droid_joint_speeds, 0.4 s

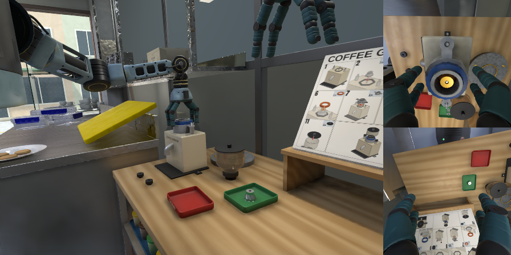R joints 98 12 -74 57 -93 109 136, 564 -77 390, 0 0 -100, 0 100 0, 112, tips 19 -66 131, 19 66 131, -19 66 131, -19 -66 131. L joints 56 56 -47 73 -112 97 18, 529 435 193, 0 0 -100, 99 17 0, 91, tips 19 54 131, 19 -54 131, -19 -54 131, -19 54 131. Torso joints 737. Base. Camera 256 -387 324, 35 92 -18, 93 -36 -6

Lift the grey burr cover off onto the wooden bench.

[0.00, 0.00, 0.00, 0.00, 0.00, 0.00, 0.00, 0.00, 0.000, 0.000, 0.000, 0.000, 0.000, 0.000, 0.000, 0.000, 0.000, 0.000, 0.000, 0.000, -0.02, -0.01, -0.01, -0.02, -0.01, -0.03, -0.01, 0.18, 0.000, 0.000, 0.000, 0.000, 0.000, 0.000, 0.000, 0.000, 0.000, 0.000, 0.000, 0.000, 0.000, 0.000, 0.000, 0.000]
